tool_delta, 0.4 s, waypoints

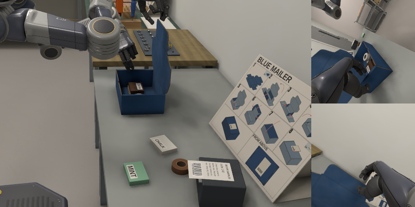R 26 317 1294, 39 92 7, 90 -40 16, 24, tips 15 27 125, 23 65 126, 6 67 125, -10 40 66, -21 39 60. L -73 556 1422, 44 89 -10, -13 17 98, 33, tips 15 -22 124, 24 -70 125, 6 -71 125, -10 -40 66, -22 -39 60. Base. Camera 649, 3 45 89, 100 -7 0

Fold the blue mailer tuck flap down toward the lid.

R501508539502500500485t500507500i500490500m500492500r500500500l500500500 L499502537500500500490t500496500i500507500m500506500r500500500l500500500 B500500500
